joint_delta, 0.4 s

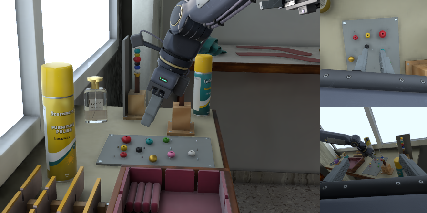R joints 76 -3 -6 140 64 93 39, 278 -301 310, 84 54 -7, 50 -82 -28, 110. L joints -6 62 23 81 110 -43 56, 604 2 77, 37 -7 -93, -18 -98 0, 25. Torso joints 498. Camera 561 888 374, 2 -96 -29, -100 -3 2

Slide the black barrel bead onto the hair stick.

R500500500500500501500500 L515539481462484522504500
